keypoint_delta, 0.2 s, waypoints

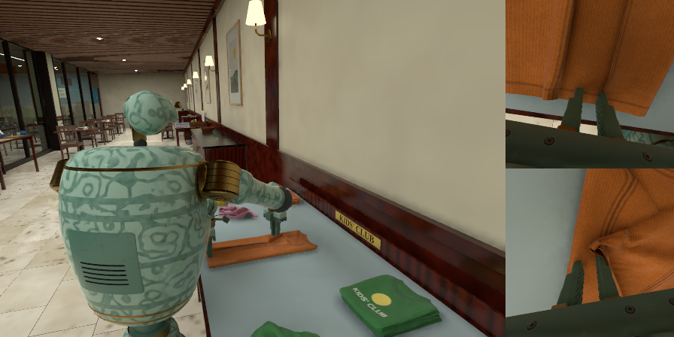R 91 631 1305, 2 100 -2, 65 -3 -76, 18. L -202 636 1143, 1 100 -7, 27 -7 -96, 19. Base. Camera 659, -1 23 97, 100 3 0

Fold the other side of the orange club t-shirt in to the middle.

R494497503497499505498500506 L500497501497503509495499518 B500500500
